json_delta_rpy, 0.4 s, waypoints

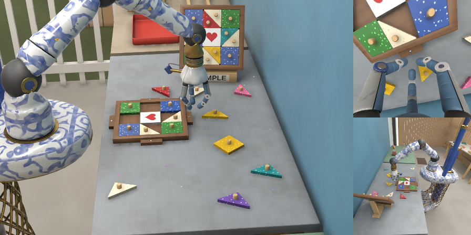R 563 196 64, -1 -1 -100, 80 60 -2, 22, tips 0 -19 147, 17 9 146, -16 9 147. Base. Camera 432 -1361 991, 4 85 -53, 100 -6 -2

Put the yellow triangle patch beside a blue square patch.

{"arm": {"position": {"x": 72.6, "y": 17.6, "z": -9.6}, "rotation": {"roll": 0.3, "pitch": -0.2, "yaw": 2.2}, "grip": 0.15, "thumb": {"thumb_x": 0.0, "thumb_y": -0.5, "thumb_z": -0.9}, "index": {"index_x": -0.5, "index_y": 0.6, "index_z": -0.6}, "middle": {"middle_x": -0.7, "middle_y": 0.3, "middle_z": -0.3}}, "base": {"forward": 0.0, "left": -0.1, "turn_left": 0.0}}
